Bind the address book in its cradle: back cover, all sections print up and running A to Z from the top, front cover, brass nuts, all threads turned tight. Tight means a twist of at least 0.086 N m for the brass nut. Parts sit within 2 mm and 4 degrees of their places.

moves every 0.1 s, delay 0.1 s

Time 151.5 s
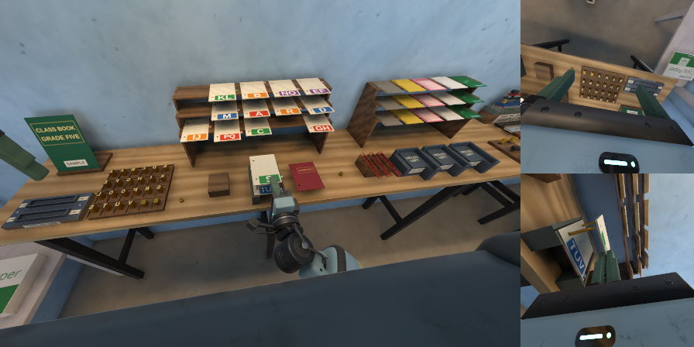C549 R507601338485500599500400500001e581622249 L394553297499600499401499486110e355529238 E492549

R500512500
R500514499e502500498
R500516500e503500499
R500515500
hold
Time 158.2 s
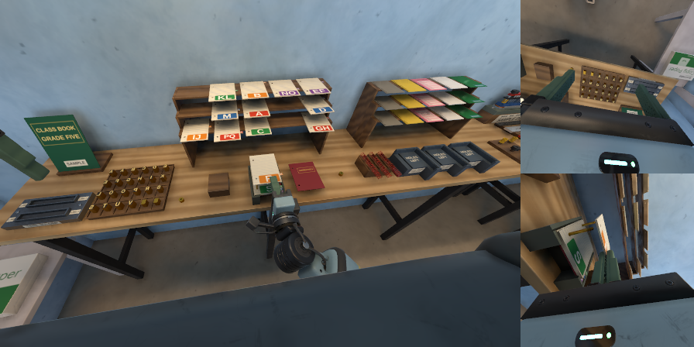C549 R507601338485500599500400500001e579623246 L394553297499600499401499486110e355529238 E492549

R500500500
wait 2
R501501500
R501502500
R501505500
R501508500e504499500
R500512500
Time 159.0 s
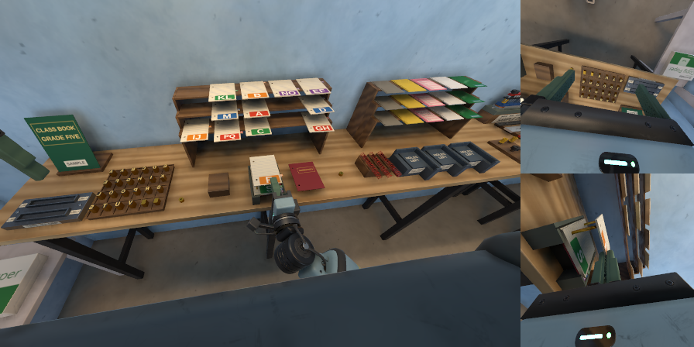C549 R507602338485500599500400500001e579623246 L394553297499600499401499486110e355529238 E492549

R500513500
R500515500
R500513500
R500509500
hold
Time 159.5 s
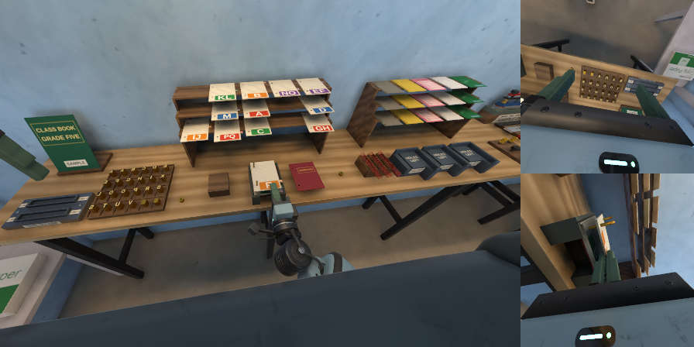C549 R508609338485500599500400500001e580623244 L394553297499600499401499486110e355529238 E492549

hold
hold
R500500500500500500510
R500500500500500500507
hold
hold
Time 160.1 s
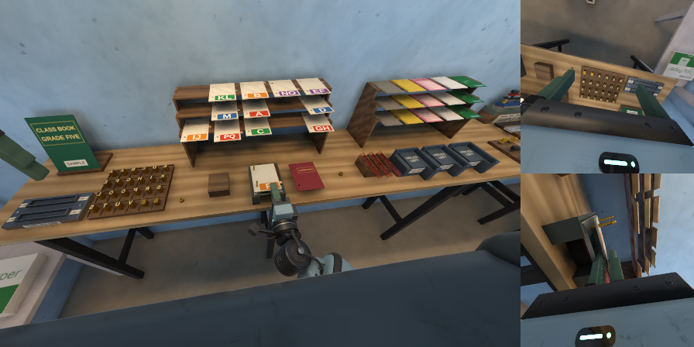C549 R508610338485500599500400500006e580623244 L394553297499600499401499486110e355529238 E492549

R503500500
R509500500
R517500500
R524500500e519496490
R525499497e514497480
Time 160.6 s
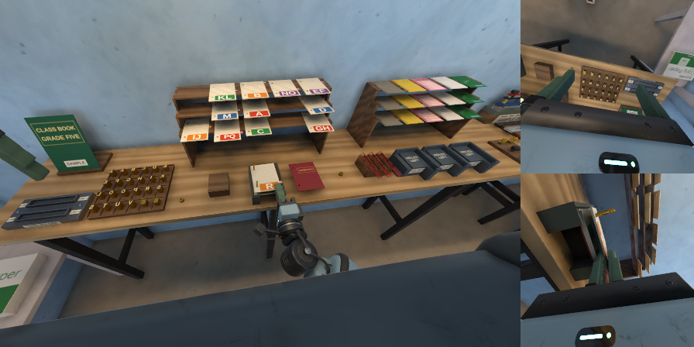C549 R513610338485500599500400500006e584622242 L394553297500600499401499486110e355529238 E492549

R519498490e507499473
R510491488e501500478
R500481492
R489471498500500500521
R479466503500501500500
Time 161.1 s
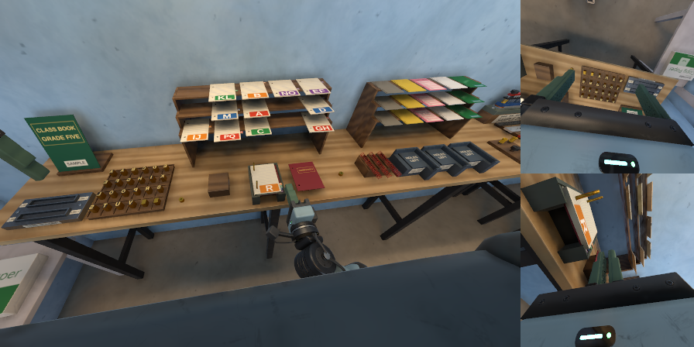C549 R518604334485500599500400500006e587621233 L394553297500600499401499486110e355529238 E492549

R470468509e465508527
R461477516e459506532
R456484522e454503533
R455487524e453500530
R454487524e454496529
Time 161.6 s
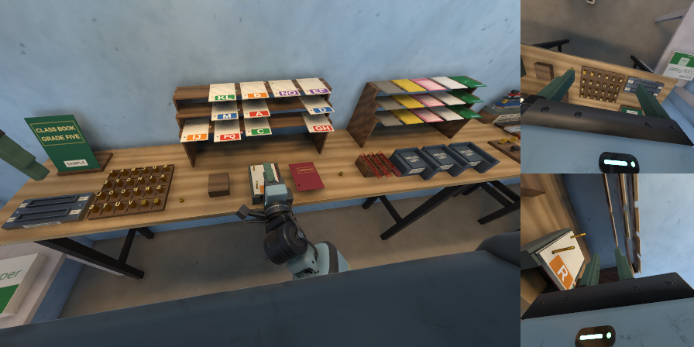C549 R500591342486500599500400500027e568625247 L394553297499600499401499486110e355529238 E492549

R456487525e457492528
R460489527500499500500
R468493531
R477496534
R485498535e486486526
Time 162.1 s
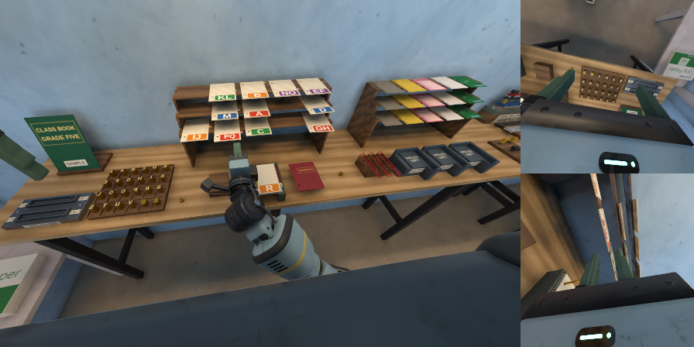C549 R479586357486500599500400500027e546620262 L394553297499600499401499486110e355529238 E492549

R492499531
R496500522
R498501512 L500500500
R500500505
hold
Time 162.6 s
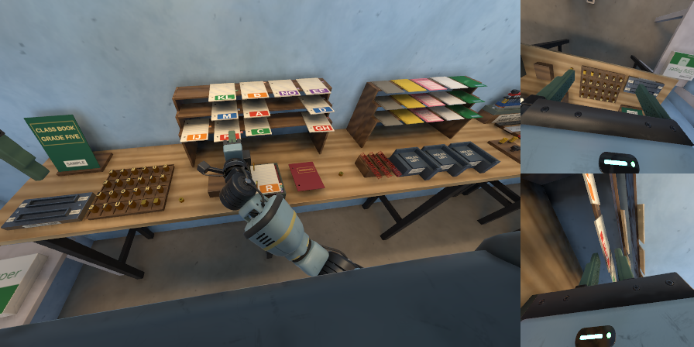C549 R475585369486500599500400500027e540614271 L394553297499600499401499486110e355529238 E492549

hold
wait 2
R501501501
R501502502500500500472
R501502502
hold
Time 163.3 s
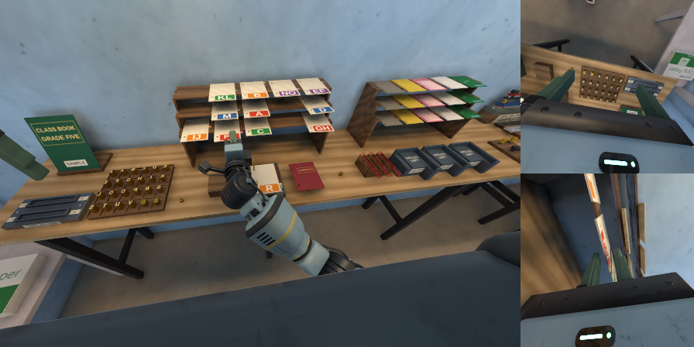C549 R476586370485500599500400500018e540614272 L394553297499600499401499486110e355529238 E492549

hold
hold
R500495498
R501491495
R502491486
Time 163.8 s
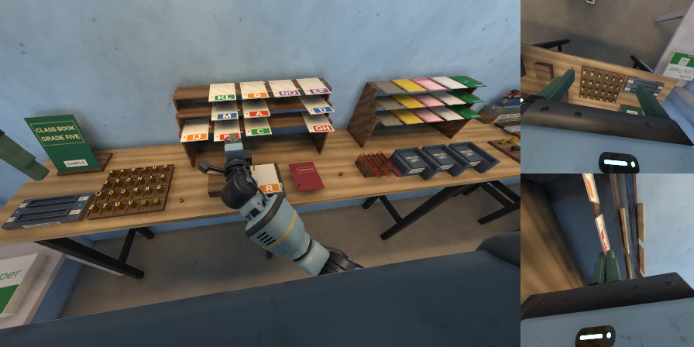C549 R476584369486500599500400500001e540614272 L394553297499600499401499486110e355529238 E492549

R506495477e507507489
R517498471e518512484
R529499469e526514480
R538500469e533515476
R542499469e537512475
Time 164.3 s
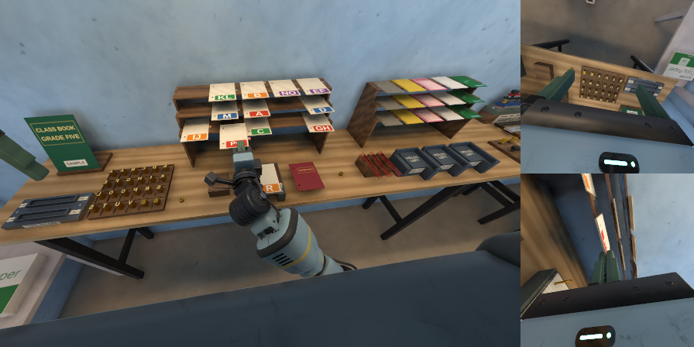C549 R485582355485501599500400501001e547619265 L394553297500600499401499486110e355529238 E492549

R543500469e539510475
R541500471e538507475
R534500477e531504479
R525500484e524501484
R514503492
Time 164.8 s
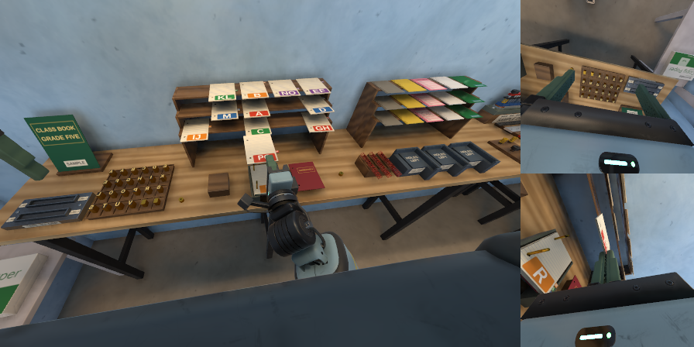C549 R505582340485500599500400500001e566624252 L394553297500600499401499486110e355529238 E492549

R506507497
R501516498
R500526498e508502485
R500532497e509501484
R500532497
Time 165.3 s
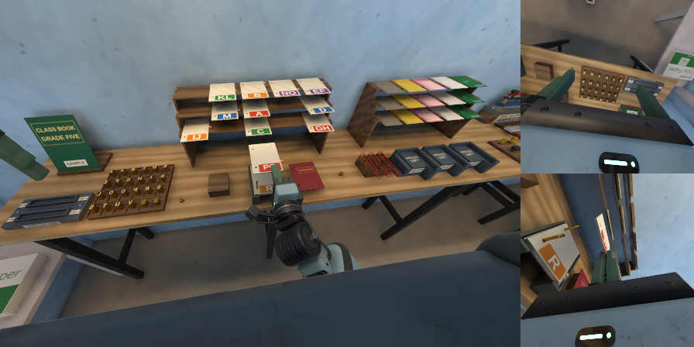C549 R507591338485500599500400500001e572624245 L394553297500600499401499486110e355529238 E492549

R500526498
R500518499
R500510500
R500503500
hold
